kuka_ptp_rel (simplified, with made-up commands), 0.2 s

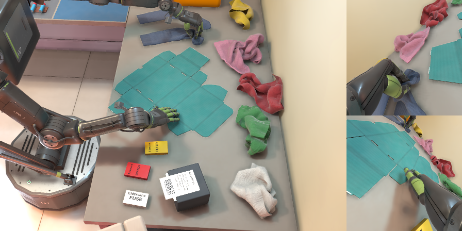R joints 39 13 -11 71 45 -81 -46, 587 -161 747, 3 1 -100, 57 82 2, 30, tips 56 104 75, 27 143 97, 5 154 101, -18 145 97, -39 120 88. L joints 64 31 -55 36 66 -34 -7, 733 367 780, 23 -1 -97, -97 6 -23, 0, tips 16 -30 123, 21 -44 123, 5 -45 124, -12 -47 122, -28 -49 109. Torso joints 339. Base. Camera 698 -933 1853, -3 61 -79, 100 6 0

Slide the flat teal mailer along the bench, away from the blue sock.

R: PTP_REL {A1 0.25, A2 0.15, A3 0.04, A4 0.87, A5 0.08, A6 -0.88, A7 0.61}
R: GRIP(14.6)
L: PTP_REL {A1 3.25, A2 -3.25, A3 -0.42, A4 -7.21, A5 0.84, A6 -5.24, A7 -2.34}
L: GRIP(15.8)
L: SET_thumb({thumb_x -3.0, thumb_y 39.9, thumb_z 14.1})
L: SET_index({index_x 4.1, index_y -41.1, index_z 12.0})
L: SET_middle({middle_x -1.8, middle_y -33.3, middle_z 7.1})
L: SET_ring({ring_x -0.2, ring_y -23.3, ring_z 1.9})
L: SET_little({little_x -2.2, little_y -25.4, little_z 3.0})
